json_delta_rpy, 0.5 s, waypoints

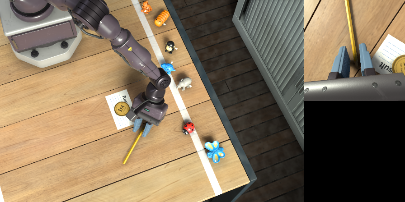R 424 205 732, 41 -43 -80, -72 -70 0, 22. Camera 852 85 1967, -37 13 -92, 31 95 1

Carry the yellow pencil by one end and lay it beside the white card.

{"arm": {"position": {"x": -9.2, "y": 9.3, "z": 51.8}, "grip": 0.82}}
